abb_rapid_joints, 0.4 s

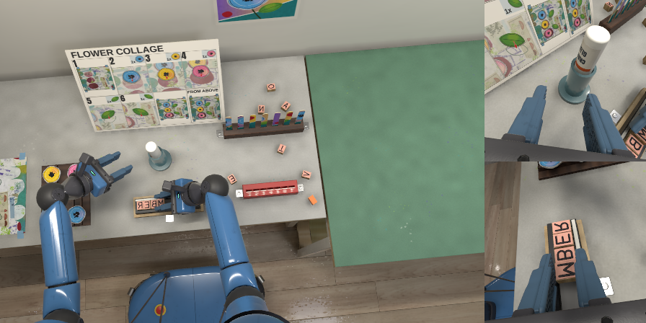R joints -10 1 81 50 -77 90, 425 15 58, 0 76 -65, 100 0 0, 25. L joints 5 -1 95 47 -67 114, 536 108 133, 49 -63 -60, -79 -61 0, 44. Torso joints 845. Base. Camera 198 -206 1383, 24 -2 -97, -9 -100 0
T_ROB_R: MoveAbsJ [-10.0,0.8,80.6,50.5,-76.9,89.6], vmax, fine, tool0;
T_ROB_R: g_MoveTo 24.8;
T_ROB_L: MoveAbsJ [5.4,-1.3,94.7,47.0,-66.9,113.6], vmax, fine, tool0;
T_ROB_L: g_MoveTo 43.8;
Set_torso [845.0];
Set_base [0.0,0.0,0.0];

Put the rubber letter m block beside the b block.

T_ROB_R: MoveAbsJ [-10.3,1.1,79.0,50.7,-75.8,88.9], vmax, fine, tool0;
T_ROB_R: g_MoveTo 13.8;
Set_base [0.0,0.1,0.0];
